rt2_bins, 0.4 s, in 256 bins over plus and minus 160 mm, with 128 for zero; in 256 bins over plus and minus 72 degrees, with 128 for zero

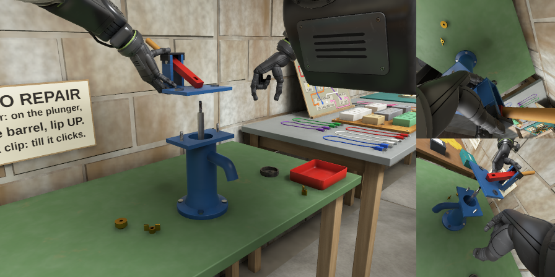R 434 -127 290, 0 1 -100, 66 75 0, 26, tips 13 12 104, 13 66 106, 6 37 62, -8 34 55, -18 33 50. L 572 88 365, 21 -97 -10, 12 -7 99, 81, tips 14 10 103, 19 -95 102, 4 -94 105, -9 -96 100, -24 -82 89. Base. Camera -193 462 414, 81 -52 -27, -55 -84 -2

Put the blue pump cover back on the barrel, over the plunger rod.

0 128 128 128 128 128 128 171 128 128 128 128 128 128 128 128 128 128 128 128 128 128 128 128 126 122 128 128 128 11 128 128 128 128 128 128 128 128 128 128 128 128 128 128 128 128 128 128
